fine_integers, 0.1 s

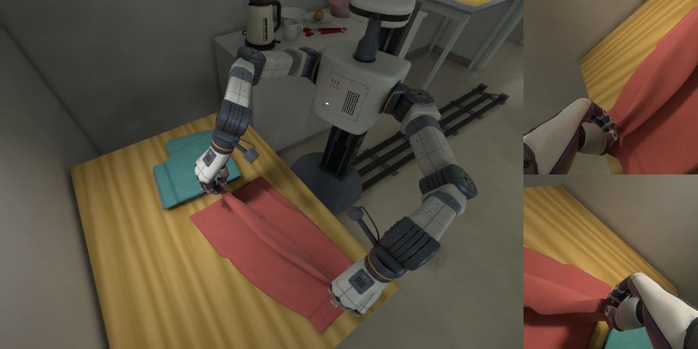R 721 -59 126, -16 4 -99, 95 -25 -16, 0, tips 17 46 121, 19 61 126, 3 55 124, -12 52 122, -27 54 109. L 712 348 84, -16 4 -99, -95 24 17, 0, tips 19 -46 122, 19 -61 126, 4 -54 125, -12 -50 122, -28 -52 109. Base. Camera 950 292 706, -47 -40 -79, -66 75 1
72142,-5858,12630,-23809,-18420,1559,0,1717,4603,12098,1910,6104,12587,348,5533,12377,-1238,5244,12201,-2738,5398,10904,71196,34824,8366,18589,-23943,-2070,0,1938,-4634,12153,1945,-6057,12614,391,-5420,12469,-1238,-4989,12173,-2753,-5170,10910,0,0,0

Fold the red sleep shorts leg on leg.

70812,-5669,14330,-23810,-18401,1575,0,2131,7743,10099,1995,3396,11375,446,4611,11921,-1236,5301,12190,-2737,5393,10905,70642,34958,9164,18544,-24092,-2038,0,2173,-7868,10087,1966,-3278,11349,448,-4402,11909,-1238,-4980,12173,-2746,-5166,10910,-18,7,-1
